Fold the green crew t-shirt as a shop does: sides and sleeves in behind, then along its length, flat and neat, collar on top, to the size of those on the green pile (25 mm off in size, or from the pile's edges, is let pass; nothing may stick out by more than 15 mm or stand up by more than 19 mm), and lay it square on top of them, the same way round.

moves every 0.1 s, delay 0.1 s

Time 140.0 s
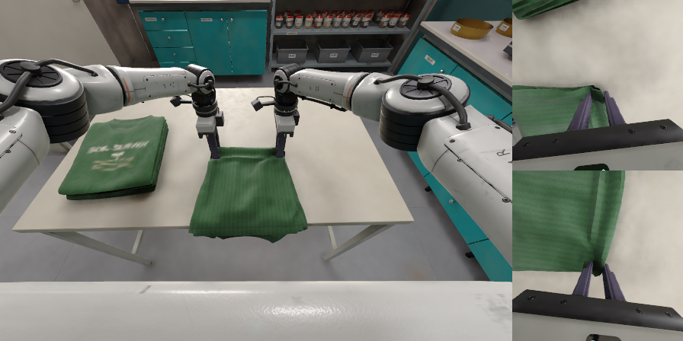C555 R521631360500600493499507600030e556542303 L464631360500600493499507600030e428538304 E500555

hold
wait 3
R500499500 L500498500500500500503
R501493501 L499492501501500500500
R502486502501500500505 L498486502501500500505
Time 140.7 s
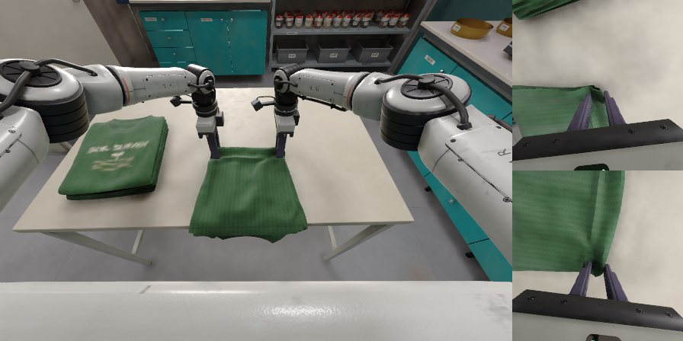C555 R521630361500600493499507600030e556542303 L464630360500600493499507600033e427537304 E500555

R502479503503500500500 L497479503502500500500
R503474503503500500508 L496474503503500500503
R504472503503500500500 L496472503503500500500
R504473503502500500500 L496473503502500500500
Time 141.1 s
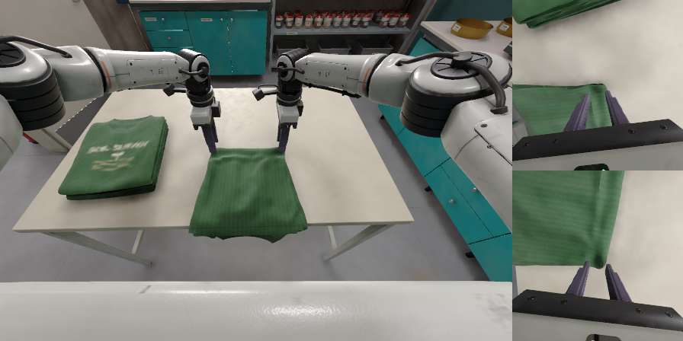C555 R522619362500600498499502600038e563534303 L462619361501600497499503600038e423530303 E500555

R503477503502500500500 L497477502502500500500
R502483502 L497483502e496487497
R501491501 L498491501
R501497500500500500503 L499498500500500500503
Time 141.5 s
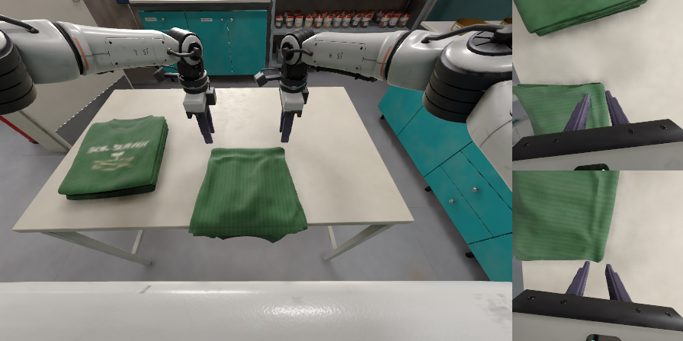C555 R523611363500600500499500600038e565529303 L461611362501600499499501600038e421524302 E500555

R500500500
L500500500
hold
hold
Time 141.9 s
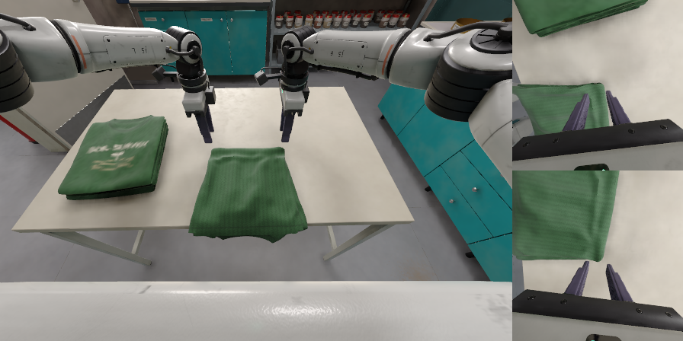C555 R523611363500600500499500600041e565529303 L461611362501600500499500600041e420524302 E500555

hold
B497500500
B489500500
B476500500
B464500500
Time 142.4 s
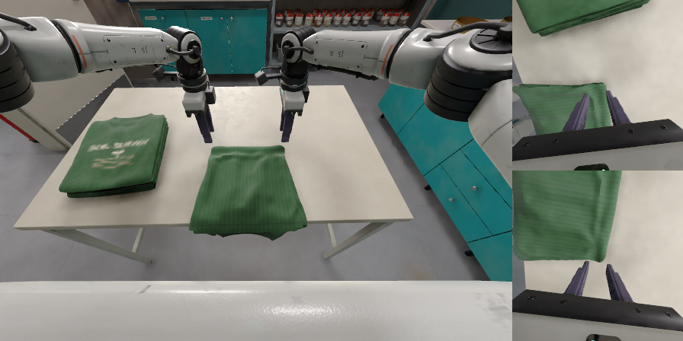C555 R523611363500600499499501600041e565529302 L461611362501600499499501600041e421524301 E500555

B454500500
B447500500
B441500501
B438500501
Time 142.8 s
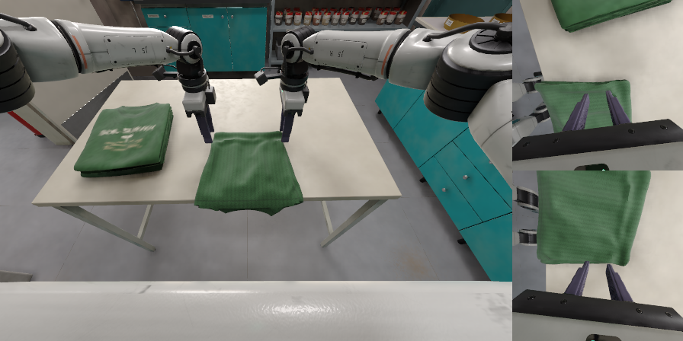C555 R523611363500600500499500600041e565529302 L461611362501600499499501600041e421524302 E500555

B438500500
B440500500
B444500500
B451500500
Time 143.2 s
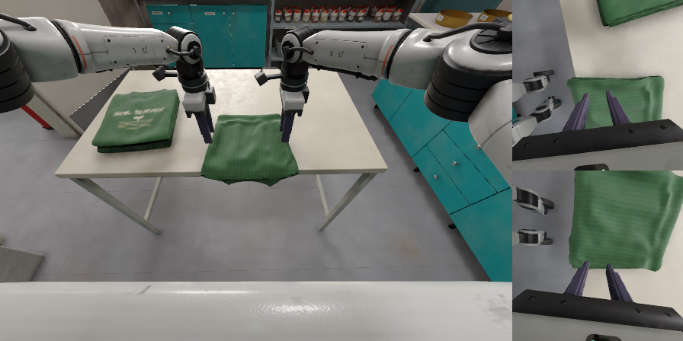C555 R523611363500600500499500600041e565529306 L461611362501600500499500600041e420524305 E500555

B461500500
B472500501
B484500501
hold
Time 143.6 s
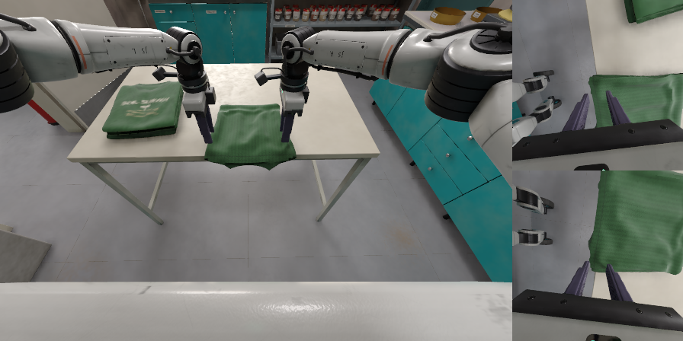C555 R523611363500600500499500600041e565529303 L461611362501600500499500600041e420524302 E500555

hold
hold
hold
hold
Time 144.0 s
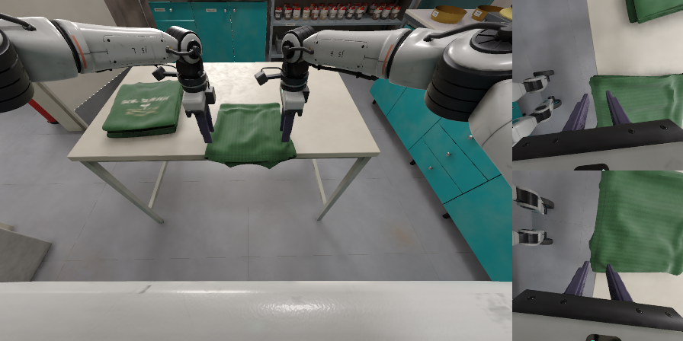C555 R523611363500600500499500600041e565529303 L461611362501600500499500600041e420524302 E500555

hold
hold
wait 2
R500499500e500501500 L500499500e500501500
Re501502500 Le499503499
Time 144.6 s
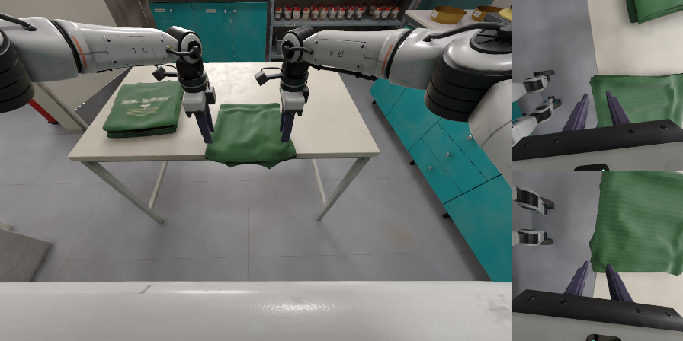C555 R523611363500600500499500600041e565529303 L461611362501600500499500600041e420524302 E500555

Re501504500 Le499504499
Re501504500 Le499504499
Re501505499 Le499505499
Re501506499 Le500506499
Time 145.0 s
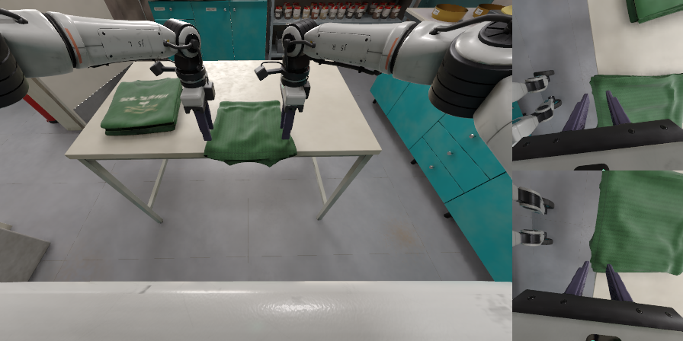C555 R523607363500600500499500600041e566527302 L461607362501600500499500600041e420522301 E500555

Re500507499 Le500507498
Re500507499 Le499508498
Re500509499 Le499509498
R500499500e500509499 Le500509498
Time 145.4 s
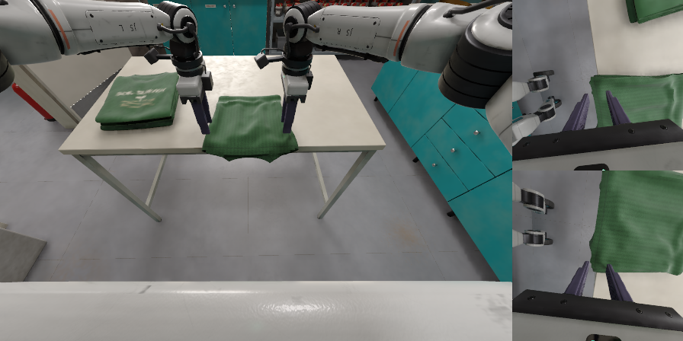C555 R523599363500600500499500600041e566523302 L461599362501600500499500600041e420518301 E500555

Re499510499 Le500510498
Re499510498 Le501510498
Re498511498 Le501511498
Re498511498 L500499500e501512498
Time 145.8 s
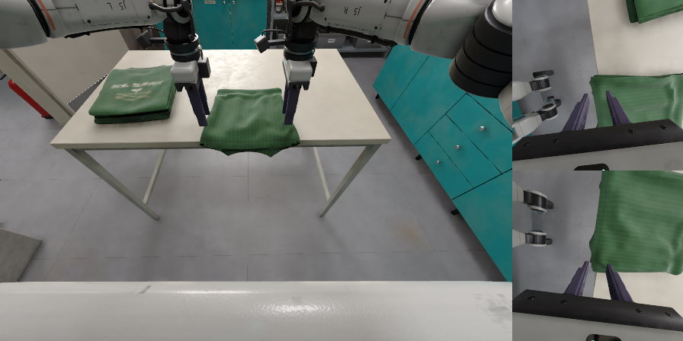C555 R523592363500600500499500600041e566518301 L461592362501600500499500600041e420514300 E500555

Re498511498 Le502512498
Re497512498 Le502512498
Re497512498 Le503512498
Re496512498 Le503512498
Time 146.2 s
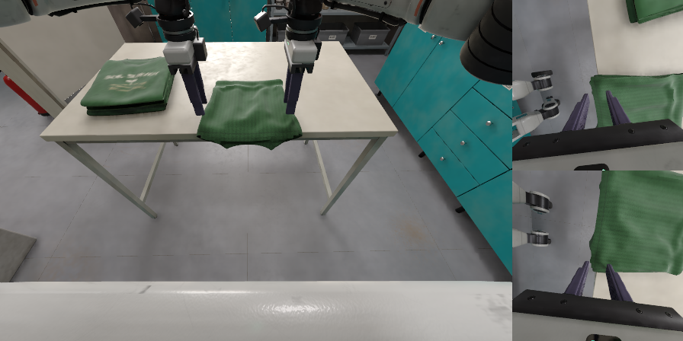C555 R523581363500600500499500600041e565514300 L461581362501600500499500600041e421510299 E500555

Re495512498 Le503513498
Re495513498 Le504513498
Re495513498 Le505513498
Re494513498 Le505513498
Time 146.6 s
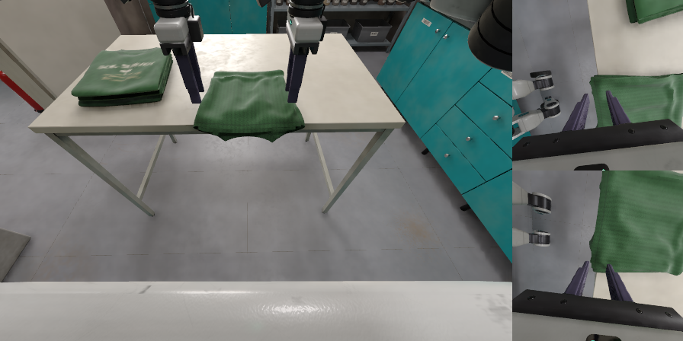C555 R523572363500600500499500600041e563511299 L461572362501600500499500600041e422506298 E500555

Re493513498 Le505513498
Re492513498 Le505513498
Re492512498 L500501500e506513499
R500501500e493510498 Le505511499
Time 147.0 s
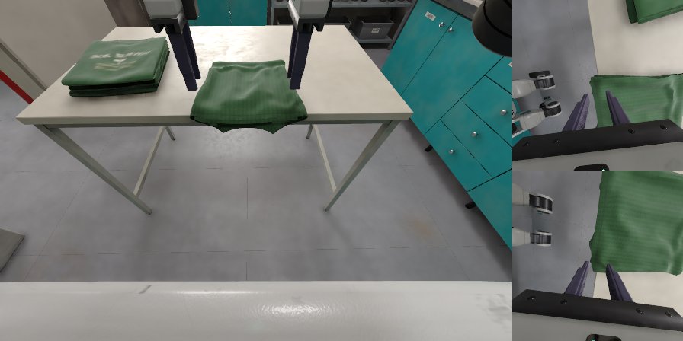C555 R523563363500600500499500600041e560507298 L461563362501600500499501600041e424503297 E500555

Re494509498 Le505509499
Re494508499 Le504507499
Re495507499 Le503506499
hold
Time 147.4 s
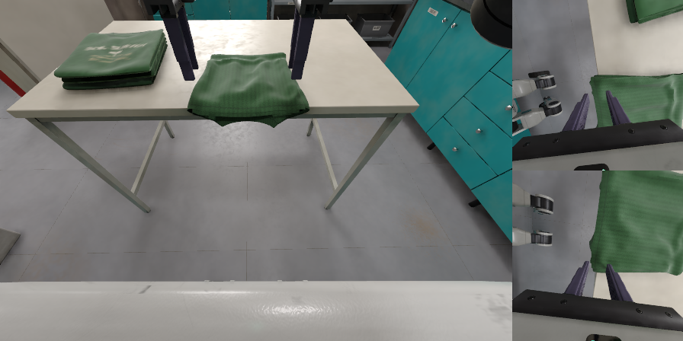C555 R523558363500600500499500600041e557506298 L461558362501600500499500600041e426502296 E500555

R500501500e497504499 L500501500e502505500
Re497504499 Le502504500
hold
hold
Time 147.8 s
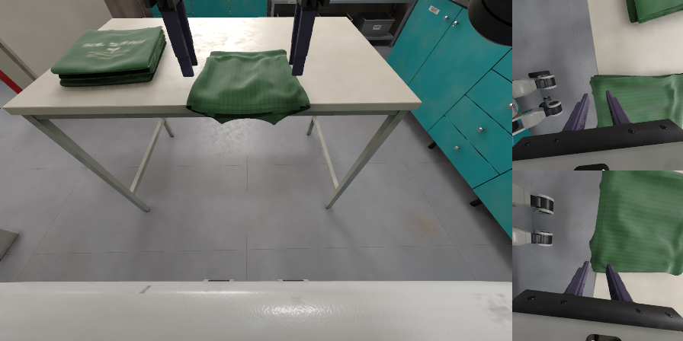C555 R523556363500600500499500600041e556505298 L461556362501600499499501600041e427501296 E500555

hold
hold
R501501499502498501500 L500501499502502500500
R503501497504496501500 L500500497504504499500
R504500494506494502500 L500500494506506498500
